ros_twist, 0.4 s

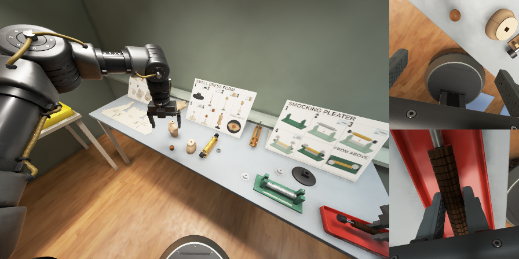R 221 -628 823, 0 0 -100, -91 42 0, 23. L 584 141 989, 0 0 -100, 0 -100 0, 110. Base. Camera 132 1 1397, 72 1 -69, 2 -100 0

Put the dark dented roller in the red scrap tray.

right_twist: {linear: {x: 0.001, y: -0.002, z: -0.096}, angular: {x: -0.01, y: -0.02, z: 0.03}}
right_gripper: {position: 0.000}
left_twist: {linear: {x: 0.000, y: 0.000, z: 0.000}, angular: {x: 0.00, y: 0.00, z: 0.00}}
left_gripper: {position: 0.110}
cmd_vel: {linear: {x: 0.000, y: 0.000}, angular: {z: 0.000}}
